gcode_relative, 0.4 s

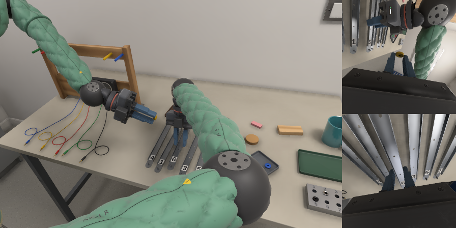R 741 165 40, -25 -23 -94, 66 -75 0, 23. L 645 177 200, 69 -60 -40, 30 -26 92, 21. Camera 445 -411 679, 33 72 -61, 88 -47 -8

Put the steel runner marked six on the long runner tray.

T1 G91 G1 X20.7 Y-12.5 Z43.9 A0.0 B-0.1 C-11.4 S0.0
T2 G91 G1 X7.2 Y-2.3 Z-0.2 A-5.3 B9.3 C9.6 S16.2
